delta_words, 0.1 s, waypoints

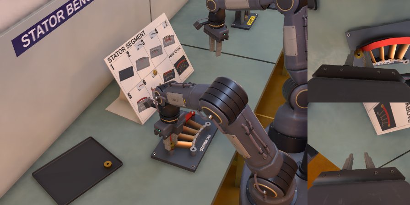R 206 888 1402, 0 100 0, -48 0 88, 34. L 1 971 948, 0 100 0, 66 0 75, 27. Base. Camera 1039, -4 64 77, 100 6 0

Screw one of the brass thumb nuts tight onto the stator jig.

R right 0 tipaway 0 L right 0 cw 27 close 27 B500500500
